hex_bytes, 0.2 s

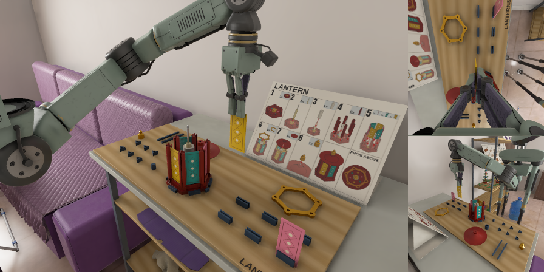R 85 199 572, 0 100 -1, -71 -1 -70, 2. Base. Camera 480, 0 43 90, 100 0 0

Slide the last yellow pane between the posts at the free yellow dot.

59E7E17C97DE7FC804FFE800800800
